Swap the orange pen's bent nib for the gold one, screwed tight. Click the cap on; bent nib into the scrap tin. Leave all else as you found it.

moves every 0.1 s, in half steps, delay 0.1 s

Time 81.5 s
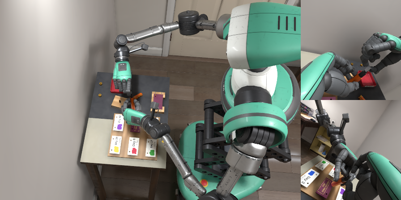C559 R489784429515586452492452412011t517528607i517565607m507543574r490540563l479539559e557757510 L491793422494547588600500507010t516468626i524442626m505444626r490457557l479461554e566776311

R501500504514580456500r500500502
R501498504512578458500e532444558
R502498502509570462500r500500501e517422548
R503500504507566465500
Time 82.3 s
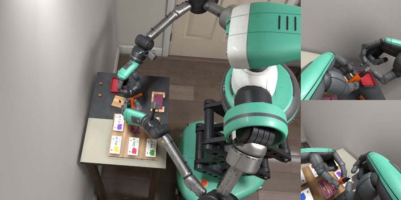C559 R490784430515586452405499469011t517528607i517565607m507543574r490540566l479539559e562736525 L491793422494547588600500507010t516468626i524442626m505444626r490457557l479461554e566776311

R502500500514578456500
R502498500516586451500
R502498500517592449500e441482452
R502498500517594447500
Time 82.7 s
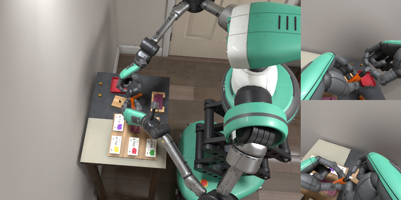C559 R490784430514586451406527521011t517528607i517565607m507543574r490540566l479539559e554733518 L491793422494547588600500507010t516468626i524442626m505444626r490457557l479461554e566776311

R502498500517594445500
R502498498517594445500e437486424
R503498495517592445500
R503498495514578454500
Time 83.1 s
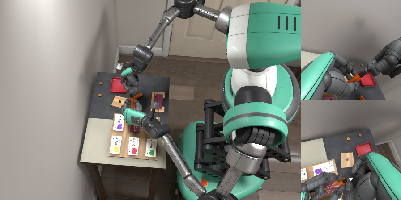C559 R490784430513586452455549575011t517528607i517565607m507543574r490540566l479539559e542730504 L491793422494547588600500507010t516468626i524442626m505444626r490457557l479461554e566776311

R503496495510558466500
R504498497505532479500
hold
hold
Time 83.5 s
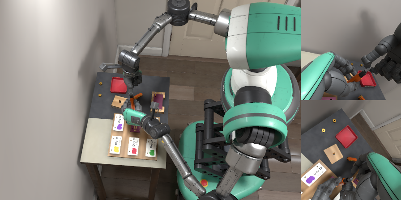C559 R491783430514587452495549587011t517528607i517565607m507543574r490540566l479539559e538731497 L491793422494547588600500507010t516468626i524442626m505444626r490457557l479461554e566776311

hold
R502500498500502500500t500502500i500498501
R504502497500504500500t500505500i500496501
Ri501495500
Ri501494500
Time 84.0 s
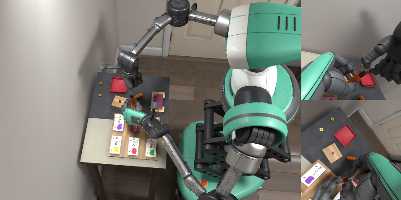C559 R491784429514586452496549587007t517531607i518563608m507543574r490540566l479539559e538731497 L491793422494547588600500507010t516468626i524442626m505444626r490457557l479461554e566776311

Rt500502500i501494500
R500498500500498502500i500495500
R500498500497482510500t500502500i500495500
R500500502495462521500t500503500i501495500
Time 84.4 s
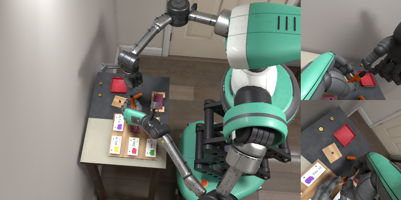C559 R491784429513587452494549587001t517534607i518556608m507543574r490540566l479539559e539731498 L491793422494547588600500507010t516468626i524442626m505444626r490457557l479461554e566776311

R501502504491438536500t500503499i501495499e527494549
R498502502488420546500t500501498i500498498
R498500502485410551500t501505496i501495496m500501498r500500498l500500499
R500500502485408551500t501509495i502492494m500500497r500500497l500500497
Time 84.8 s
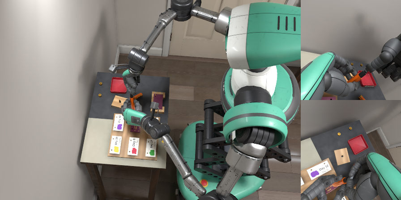C559 R491784430513587452443546568000t518535606i519554608m507543574r490540566l479539559e546731510 L491793422494547588600500507010t516468626i524442626m505444626r490457557l479461554e566776311

R498498500485410551500t501510495i502491494m500500497l501500497e561510566
R498498500485410551500t501511495i501489494m500500497r500500497
R498498500485412551500m500500497r500500497l501501498
R498498500485414551500m500500497l501500498e548510538
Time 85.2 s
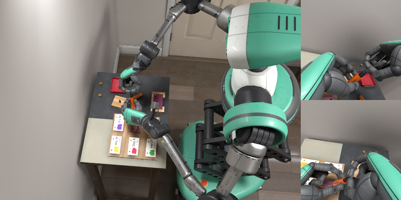C559 R490784430514587453402517503000t517536606i521553608m507544569r490540562l479539556e558734522 L491793422494547588600500507010t516469626i524443626m505444626r490457557l479461554e566776311

R496498501486424544500m500500497r500500497l500500498e532498524
R494498501487436538500t502511494m500500497l500500498
R494496501488442534500
R496498501488442534500m500500497r500501498l500501498e507546495
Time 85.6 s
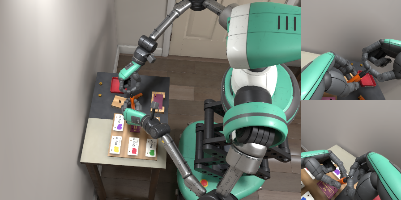C559 R490784429513587453412488454000t517535606i520553608m507543566r490540559l479540553e563735525 L491793422494547588600500507010t516469626i524443626m505444625r490457557l479461554e566776311

R496498499488442534500e506572485
R498498498490440534500e502588471
R498498498489430538500m500501499r499501499l500501499e488586453
R498498498488418544500
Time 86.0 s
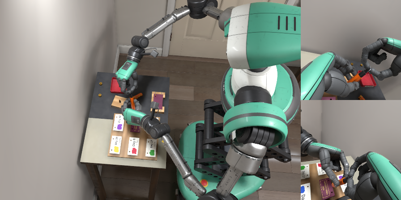C559 R489784429513587452440468426000t517535606i520553608m507544563r490541558l479541552e563751519 L491793422494547588600500507010t517469626i524442626m505444625r490457557l479461554e566776311

R499498496484410549500
R501496496485408551500r500501499
R501494496487406552500
R502492498487408550500e426476419
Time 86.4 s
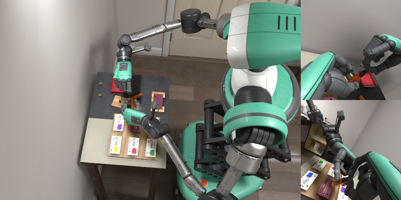C559 R490783429513586451518450416000t517535606i520553608m507544563r490542556l478541551e551757504 L491793422494547588600500507010t517468626i524442626m505444626r490457557l479461554e566776311

R502492500490422542500e439462434
R502492502492442533500e453466450
R500492502496464519500e473476467
Re488488484
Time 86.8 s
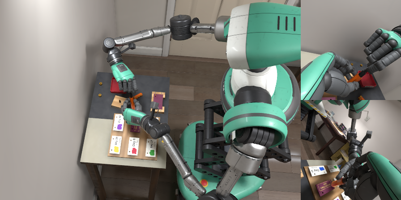C559 R490783428513586451561454436000t517536606i520553609m507544563r490542556l478541551e542751494 L491792422494547588600500507010t517468626i524442626m505444626r490457557l479461554e566776311

hold
hold
R500500500500500500500
hold
